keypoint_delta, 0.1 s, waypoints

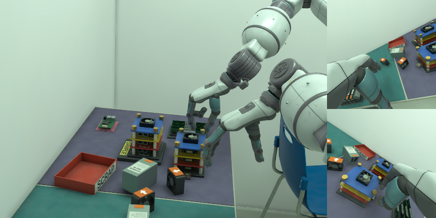R 158 574 1346, -5 100 -1, -99 -4 12, 11, tips 21 36 153, 23 80 155, 9 54 93. L 215 516 1008, 0 100 0, 99 0 15, 119, tips 22 14 152, 30 -130 154, 6 -130 154. Camera 695, 2 36 93, 100 -5 0

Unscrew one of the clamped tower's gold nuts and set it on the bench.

R510500484504500501495500502t500500501i500500500m500500500 L500500498
